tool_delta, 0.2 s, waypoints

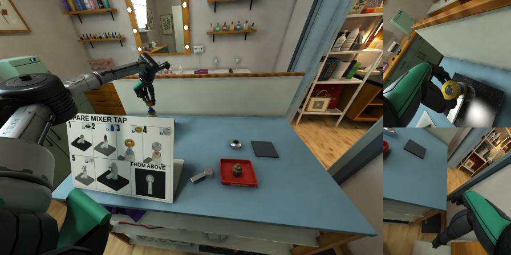R 417 367 48, 0 100 -1, 46 1 89, 96, tips 15 -12 123, 21 106 124, 4 106 125, -13 107 122, -28 104 102. L -240 298 627, 0 100 -1, 74 -1 -67, 41, tips 15 -15 124, 24 -71 125, 6 -70 125, -11 -43 56, -22 -42 51. Base. Head 27 32. Camera 489, -3 61 79, 100 5 0

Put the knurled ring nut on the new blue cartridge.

R501500498499500500500t500500500 L499488508501501499485t500477496i498512497m500511496r500500500l500500500 B500500500
